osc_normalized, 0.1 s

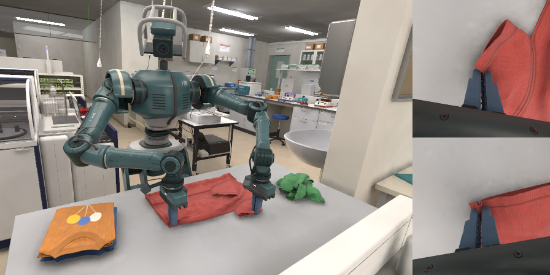R 472 -156 815, 2 2 -100, -100 1 -2, 4. L 560 139 814, 1 0 -100, -100 1 -1, 4. Base. Camera 1056 -455 1292, -79 55 -27, 56 83 6

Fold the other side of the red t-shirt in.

[-0.002, 0.001, -0.006, 0.000, 0.000, 0.000, 0.89, 0.000, 0.000, 0.000, 0.000, 0.000, 0.000, 0.89, 0.000, 0.000, 0.000]
